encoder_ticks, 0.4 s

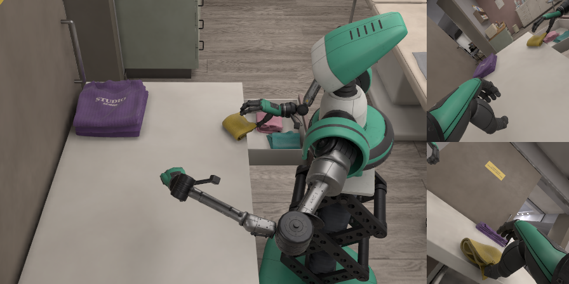R joints 53 89 -110 130 -84 -60 140, 380 -244 864, 76 21 -61, 59 17 79, 78, tips 15 0 124, 21 93 126, 4 93 125, -12 94 122, -28 95 107. L joints 45 74 -35 96 115 -62 -52, 505 313 975, 11 -18 -98, -50 84 -21, 46, tips 15 -16 124, 21 -77 125, 4 -77 125, -13 -78 122, -27 -80 109. Torso joints 253. Base. Camera 134 1310 2139, 19 -72 -67, -97 -26 1
2646,3058,793,3529,1088,1365,3644,78,15,0,124,21,93,126,4,93,125,-12,94,122,-28,95,107,2563,2895,1655,3139,3360,1340,1456,46,15,-16,124,21,-77,125,4,-77,125,-13,-78,122,-27,-80,109,253,0,0,2048

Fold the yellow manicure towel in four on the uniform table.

2642,3055,790,3525,1082,1359,3647,68,15,6,124,21,90,126,4,87,125,-12,88,122,-28,90,108,2563,2895,1655,3139,3360,1340,1456,46,15,-16,124,21,-78,125,4,-78,125,-13,-78,122,-28,-80,109,253,0,0,2048
